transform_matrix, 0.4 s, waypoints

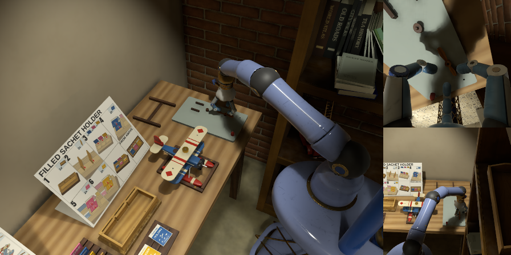R 635 -169 51, -1 -1 -100, -70 -71 1, 41, tips 0 -29 133, 25 14 132, -25 14 133. Base. Camera 20 681 1075, 48 -48 -74, -74 -67 -5
matrix: 0.711 -0.703 -0.010 0.635 -0.703 -0.711 -0.008 -0.169 -0.002 0.013 -1.000 0.051; gripper: 0.041; thumb: 0.000 -0.029 0.133; index: 0.025 0.014 0.132; middle: -0.025 0.014 0.133
base: 0.000 0.000 0.000

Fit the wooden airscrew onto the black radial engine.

matrix: 0.694 -0.720 -0.009 0.635 -0.720 -0.694 0.001 -0.164 -0.007 0.005 -1.000 0.011; gripper: 0.042; thumb: 0.000 -0.028 0.133; middle: -0.025 0.014 0.132
